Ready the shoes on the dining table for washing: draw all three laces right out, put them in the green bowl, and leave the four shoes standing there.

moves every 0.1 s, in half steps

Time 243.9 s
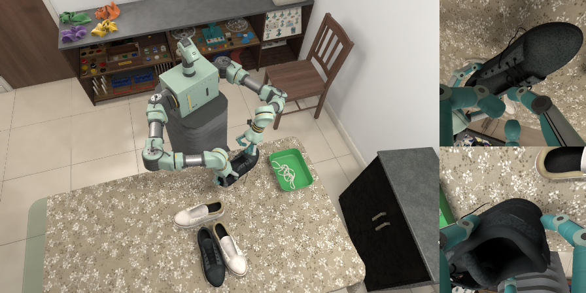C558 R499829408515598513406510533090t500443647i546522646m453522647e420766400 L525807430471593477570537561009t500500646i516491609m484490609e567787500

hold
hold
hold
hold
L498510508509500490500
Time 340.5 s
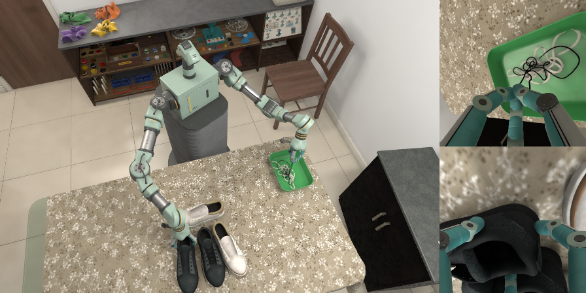C558 R444875337505598480573510568081t500449646i536521647m452524647e396797400 L595852439486588454455536582000t500508650i501498647m492502648e567831518

Rt499523496 L499578502
Rt499524496
Rt499524496m530473490
hold
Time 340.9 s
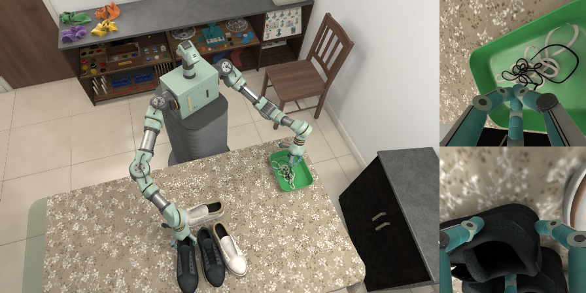C558 R444875337505598480573510568081t500449646i536521646m452524647e396797400 L595862439486590458457533584000t500508650i501498647m492502648e565834517

L497500501
hold
hold
R499496502498500499500
hold
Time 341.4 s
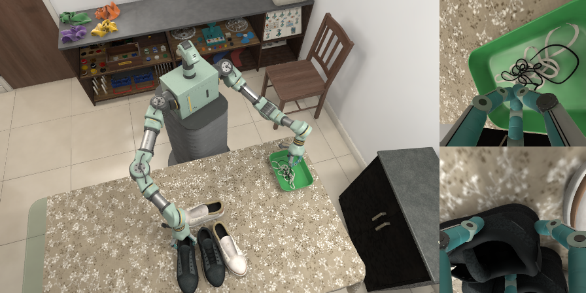C558 R444875337505598480573510568081t500449646i536521646m452524647e396798400 L595862439487590458457533584000t500508650i501498647m492502648e565834517

hold
Rt499524496
Rt499525496
R499494504498500499500
hold
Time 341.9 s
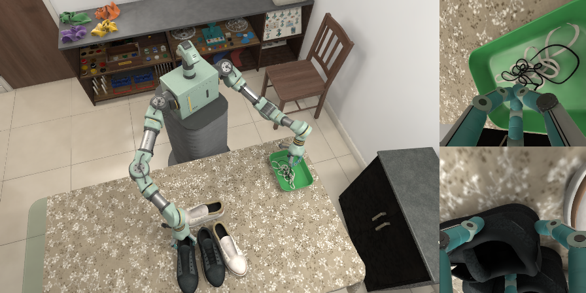C558 R444875337505598479573510568081t500449646i536521646m452524647e396797400 L595862439487590458457533584000t500508650i501498647m492502648e565834517

Rt499525495
hold
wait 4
R501496504500500500500t499518498i494497500m522481495 Lt500470480i472517474m534515473
Rt500505500i498499500m506494500 Lt500485488i486509486m520507484
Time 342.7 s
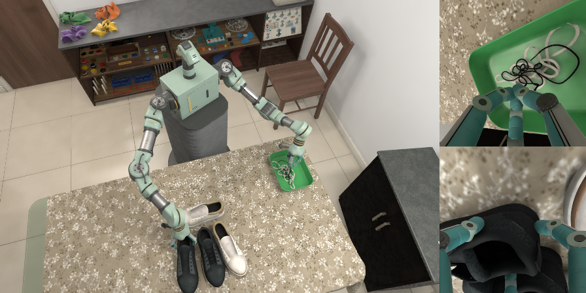C558 R444875337505598479573510568082t500449646i536521647m452524647e395797400 L595862439487590458457533584000t500508649i501498647m492502648e565834518

Rt500499500i501500500m499500500 Lt500511498i513494498m492491498
Rt500498500i502501500m498501500 Lt500528498i528486501m476483500
Rt500497500i503502500m498501500 Lt500530499i529485502m477483500
Rt500496500i505503500m497502500 Lt500521499i525486502m480484501
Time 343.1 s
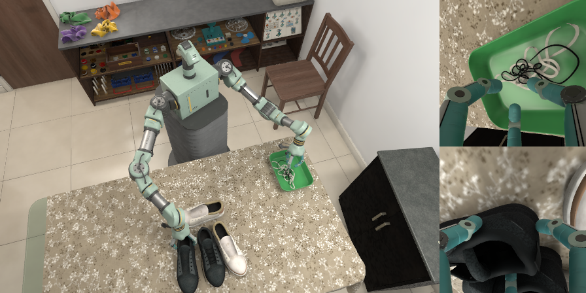C558 R444874337505598479573510568088t500445647i538522647m449525647e395797400 L595862439487590458457533584046t500534647i525486646m473488646e565834518

Rt500491500i514509500m493506500 Lt500508499i512493500m491491500
Rt500493500m496505500 Lt500501500i505497500
Rt500498500m500503500 Lm499499500
Rm503500500
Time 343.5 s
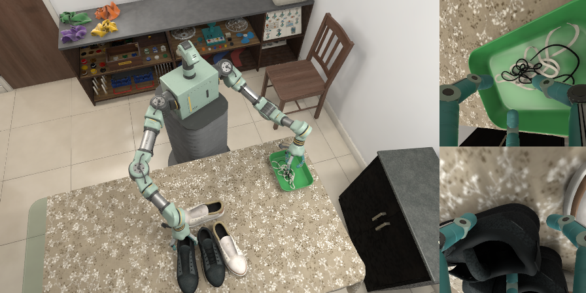C558 R444875337505598479573510568106t500438647i550529647m445530647e395797400 L595862439487590458457533584060t500538647i533481647m467481647e565834518

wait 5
L501496504
hold
hold
R499474502503500503500 L500472506
R499450502 L498448506
R502416501504500506500 L499422504
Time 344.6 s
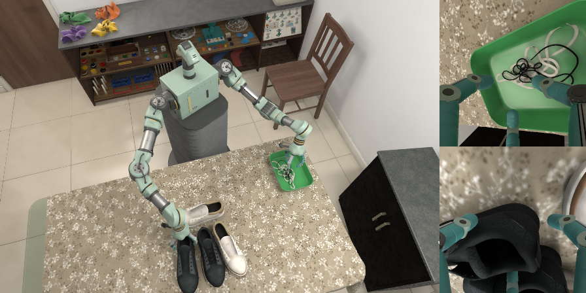C558 R444872336505598480573510568104t500440647i551530647m447530647e396796400 L595860439487590458457533584060t500538647i533481647m467481647e565833518

R503392503 L499410504501502498500
R506376502 L499394504502512494500
R513374504501498503500t500499500i501500500m500501500 L496382505503526490500
R545396510 L491368510503542484500
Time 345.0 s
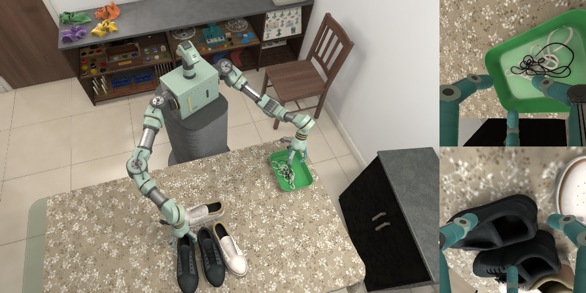C558 R444859336503598481573511568104t500440647i551530647m447530647e396788400 L595848439487590459460533586060t500538647i533481647m467481647e569825516

R580426518502496501500 L481362519505554478500e539392491
R614460524502494501500 L458370539504560476500e550398527
R628482527500494500500 L434388563505562477500e557408558
R621494529500494500500 L412412583505560478500e558418580
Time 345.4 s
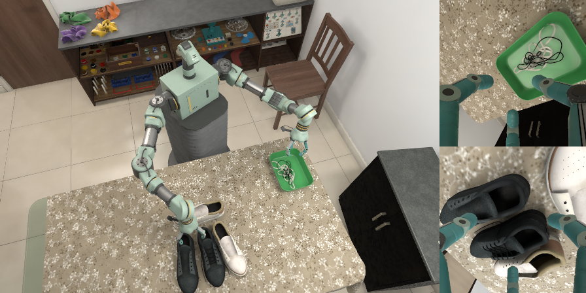C558 R458848339503598483571510570105t500439647i552530647m447531647e405783399 L590826443487593465492534594060t500538647i533481647m467481647e576810519

R600498524 L400430594507556479500e551426584
R566498517 L405446587507548483500e539438576
L418460572506540487500e526448555
L444476549504526493500e514470530
